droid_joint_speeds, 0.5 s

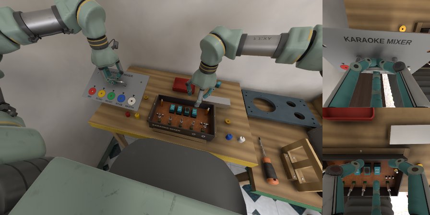R joints 106 18 -106 95 -104 94 -15, 497 -47 95, 0 0 -100, -50 -87 0, 64, tips 0 -40 146, 34 19 146, -35 20 147. L joints 116 59 -104 110 -113 114 -48, 441 325 160, 0 0 -100, 50 -87 0, 0, tips 0 7 146, 5 -2 146, -6 -3 145. Torso joints 266. Base. Camera 99 21 494, 59 16 -79, 25 -97 0

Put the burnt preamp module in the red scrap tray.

[-0.08, -0.07, 0.00, 0.08, -0.06, -0.06, 0.19, 0.55, 0.000, 0.000, 0.000, 0.000, 0.002, 0.003, 0.000, 0.000, 0.000, 0.00, 0.00, 0.00, 0.00, 0.00, 0.00, 0.00, 0.93, 0.000, 0.000, 0.000, 0.000, 0.000, 0.000, 0.000, 0.000, 0.000, 0.000, 0.000, 0.000, 0.000]
